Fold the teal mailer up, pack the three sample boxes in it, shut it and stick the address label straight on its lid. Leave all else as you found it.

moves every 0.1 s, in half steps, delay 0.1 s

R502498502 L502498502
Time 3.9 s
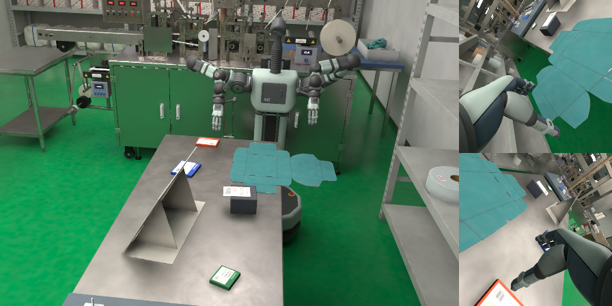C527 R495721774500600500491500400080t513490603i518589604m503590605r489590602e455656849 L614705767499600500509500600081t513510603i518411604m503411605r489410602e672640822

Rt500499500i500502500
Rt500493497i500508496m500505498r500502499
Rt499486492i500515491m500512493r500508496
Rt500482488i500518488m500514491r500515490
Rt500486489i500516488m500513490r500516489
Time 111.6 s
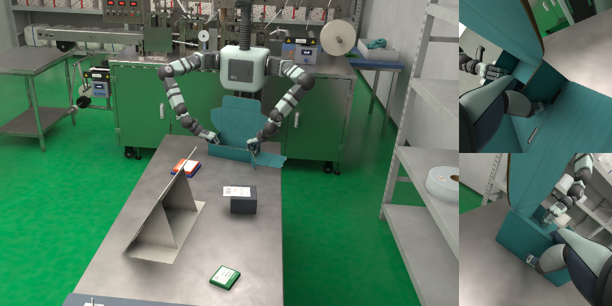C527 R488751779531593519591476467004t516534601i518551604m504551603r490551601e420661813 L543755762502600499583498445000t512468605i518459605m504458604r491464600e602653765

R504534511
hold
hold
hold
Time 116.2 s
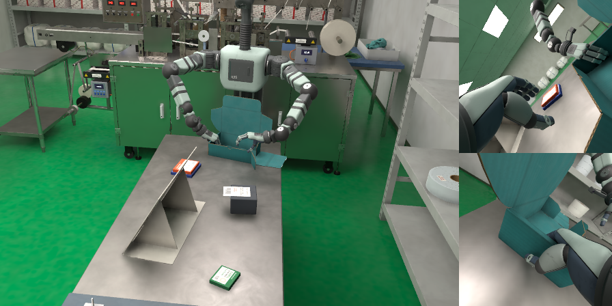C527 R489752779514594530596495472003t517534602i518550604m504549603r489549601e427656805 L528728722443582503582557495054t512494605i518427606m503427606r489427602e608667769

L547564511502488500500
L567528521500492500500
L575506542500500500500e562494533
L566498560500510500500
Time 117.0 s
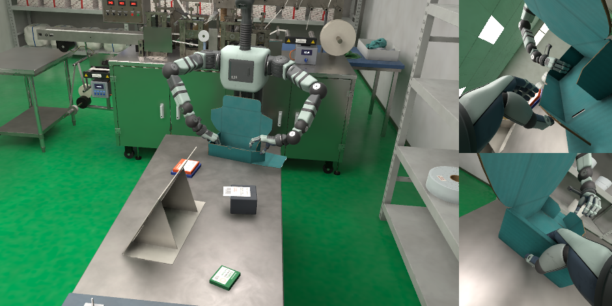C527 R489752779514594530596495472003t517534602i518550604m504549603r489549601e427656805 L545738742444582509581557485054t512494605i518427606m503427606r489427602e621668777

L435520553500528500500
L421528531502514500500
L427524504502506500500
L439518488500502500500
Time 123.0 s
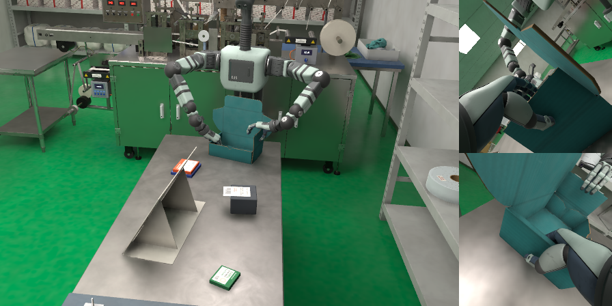C527 R491752779508594532596502472003t517533602i518549604m504548603r490548600e431654803 L543728757456588518582547466056t513495604i518427606m503426605r489427602e623652776

L498552500504500511500t500498500
L498532500502500509500
L500512500
hold
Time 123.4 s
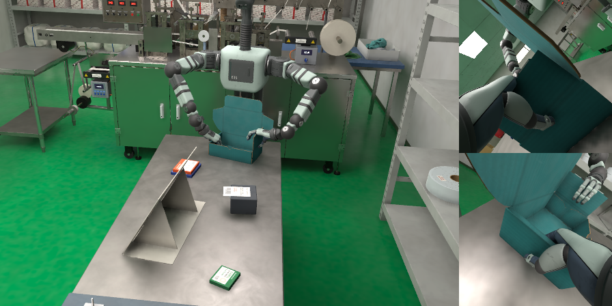C527 R491752779507595532596502472003t517533602i518549604m504548603r490548600e430654803 L543736756450585520578553467055t513495604i518427606m503427605r489427602e620660775

L498510502
L500506502
L502484500506500501500
L506458499507500504500
L511432498
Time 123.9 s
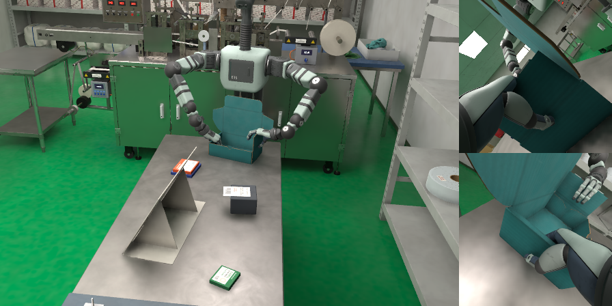C527 R491752779508594532596502472003t517533602i518549604m504548603r490548600e431654803 L544735756450584521578554467055t513495604i518427606m503427605r489427602e620660775

L519426496t500498500
L538446486502500500500
L557472474
L569490467502500502500
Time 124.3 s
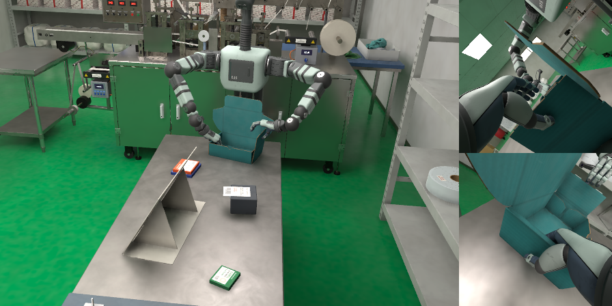C527 R491752779508594532596502472003t517533602i518549604m504548603r490548600e430654803 L548722755449583522577556469055t513495604i518427606m503427605r489427602e626653779

L575498466t499498500
L580508465502500502500t499500500
L582514463t500501500
L585522462502500502500
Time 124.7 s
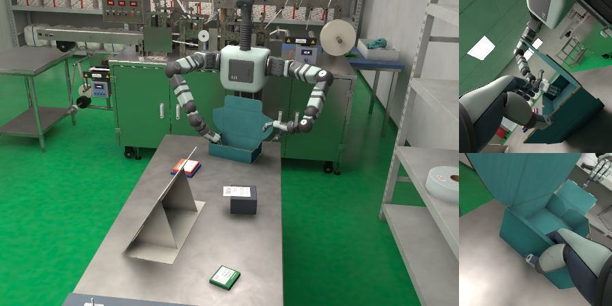C527 R491752779507594532596502472003t517533602i518549604m504548603r490548600e430654803 L564721748447582523576557469054t512493604i518427606m503427605r489427602e628653781

L580528463
L562546471
L539562482500500500500
L518580494
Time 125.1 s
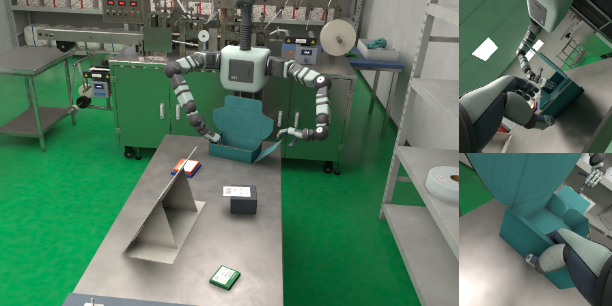C527 R491752779507594532596502472003t517533602i518549604m504548603r490548600e430654803 L581727741446581523575559470055t512494604i518427606m503427605r489427602e625661779

L502584500
L495556503500500500500
L496520501
hold
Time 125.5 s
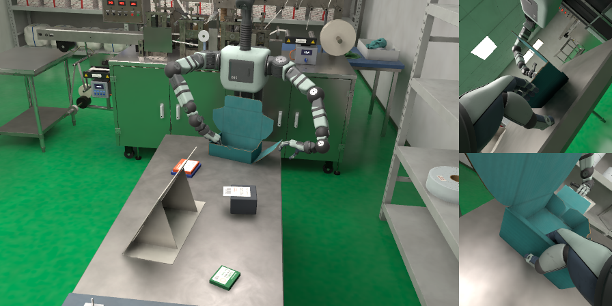C527 R491752779507594532596502472003t517533602i518549604m504548603r490548600e430654803 L584742740446581524575559470055t513494604i518427606m503427605r489427602e618674777

hold
hold
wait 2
L496498499
hold
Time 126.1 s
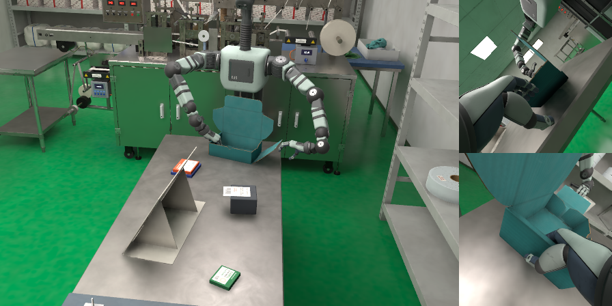C527 R491752779507594532596502472003t517533602i518549604m504548603r490548600e430654803 L584742740446581524575559469055t513494604i518427606m503427605r489427602e618675777

hold
hold
L472496516501500504500
L446492529500498508500
L438480531
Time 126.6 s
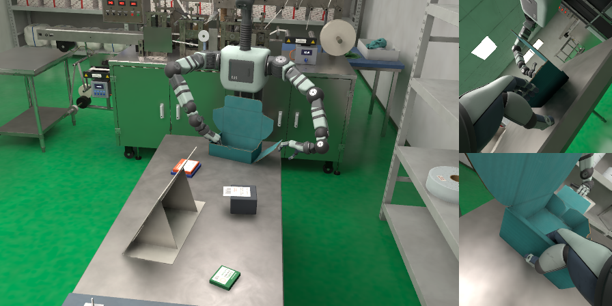C527 R491752779507594532596502472003t517533602i518549604m504548603r490548600e430654803 L582742741445580524574560470055t513494604i518427606m503427605r489427602e619674777

L440466527500500502500
L441462525
L440464527
L436472528
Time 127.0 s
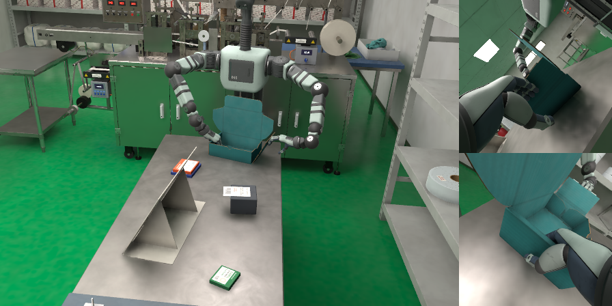C527 R491752779507594532596502472003t517533602i518549604m504548603r490548600e430654803 L569737747443579523573562470054t513494604i518427606m503427605r489427602e623667779

L438480527e505494503
L459488519e503500503
hold
Lm500499499
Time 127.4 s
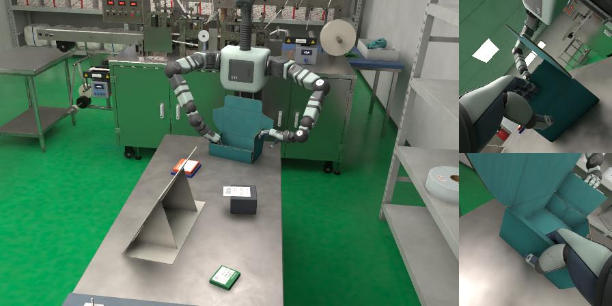C527 R491752779508594532596502472003t517533602i518549604m504548603r490548600e431654803 L557732751443579523573562470054t513494604i518427606m503427605r489427602e625664779

hold
hold
hold
L475502509
L453506518m500498501
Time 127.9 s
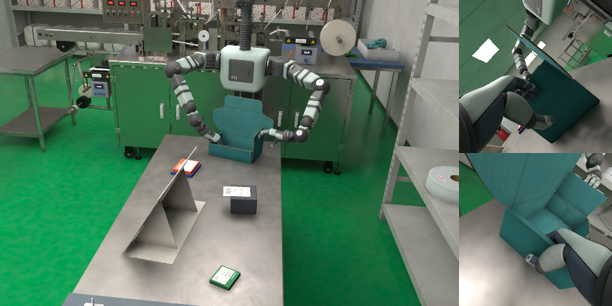C527 R491752779507594532596502472003t517533602i518549604m504548603r490548600e431654803 L557732752443579523573562470054t513494604i518427606m503427605r489427602e625663779

L450514521499500496500m500499501
L457522517498500491500
L464526514496500491500m500501500
L468526513496500491500i500497499
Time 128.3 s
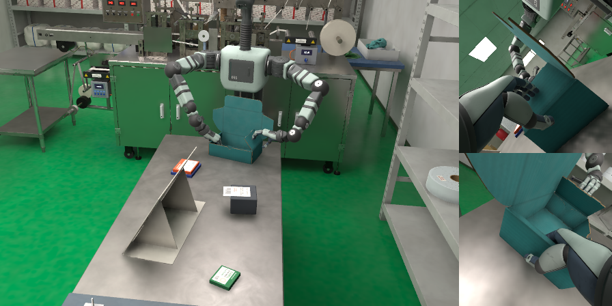C527 R491752779507594532596502472003t517533602i518549604m504548603r490548600e431654803 L549735755445580523574560469054t513494604i518429606m504427605r489427602e623664778

L482518508m500499500
Li500499500m500498501
L498502502i500501500
Lm500498501
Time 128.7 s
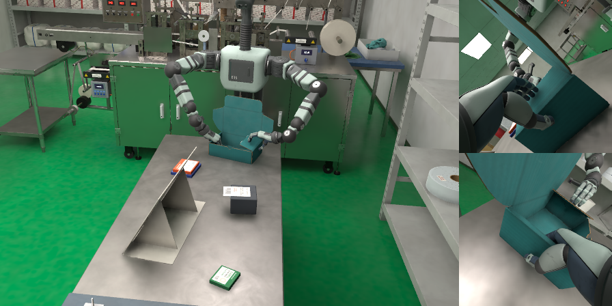C527 R491752779508594532596502472003t517533602i518549604m504548603r490548600e431654803 L545739756448583522576556468055t513494604i518426605m504428605r489427602e621665776

L496502501498500498500t500498500i500502500m500501500r500502500
L489506504493500484500t500495500i500505500m500505500r500505500
L484510507488500471500t500495500i500506500r500505500
L487514505484500463500t500495500i500506500m500505500r500505500
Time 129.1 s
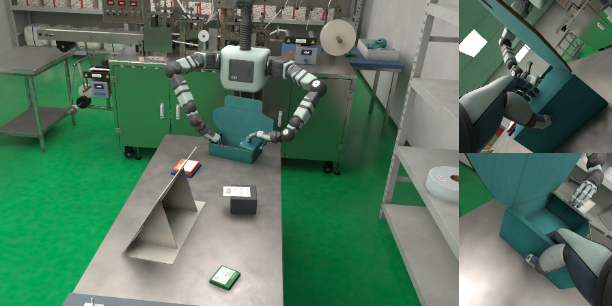C527 R491752779507594532596502472003t517533602i518549604m504548603r490548600e431654803 L544739757454587519580550467049t513492604i518430605m504430605r489430602e620664775

L491518504484500463500t500500501i500505500m500505500r500505500
L495520503486500464500t500501500i500505500m500505500r500505500e482478488
L498522502486500464500t500493500i500503500m500501500r500504500e478482487
L498522502485500466500t500491499i500502500
